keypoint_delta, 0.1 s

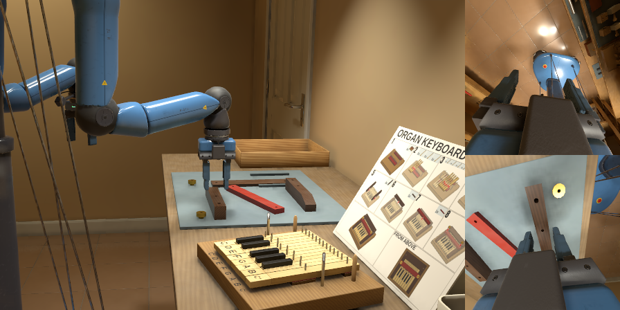R -36 372 1330, 0 100 -1, -99 0 -16, 42. L -481 315 1632, 0 100 0, 82 0 -58, 94. Base. Camera 1300, 0 21 98, 100 -2 0

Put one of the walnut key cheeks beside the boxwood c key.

R500503500500500500500500500 L500500500 B500500500
